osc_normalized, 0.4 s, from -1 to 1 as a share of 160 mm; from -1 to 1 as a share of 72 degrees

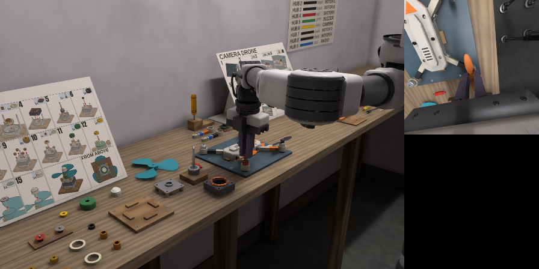R 575 153 64, 0 0 -100, -100 -1 0, 11. Base. Camera -33 947 504, 65 -67 -36, -71 -70 0

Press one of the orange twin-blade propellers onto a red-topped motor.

[0.005, -0.003, -0.012, 0.000, 0.000, 0.000, 0.99, 0.000, 0.000, 0.000]
